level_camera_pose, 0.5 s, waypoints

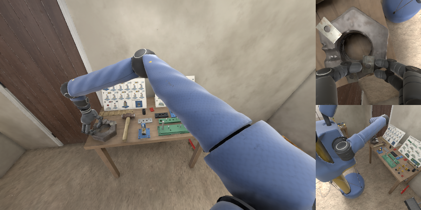R -464 637 508, -1 100 -2, -31 -2 -95, 31, tips 0 -28 159, 15 26 160, -15 26 161. Base. Head -14 38. Camera 1499, 0 62 78, 100 0 0
R384659377499600498469498405031t500500500i500500500m500500500 B500500500 E500500

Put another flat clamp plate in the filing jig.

R384660377499600498469498405020t500506499i500495500m500495500
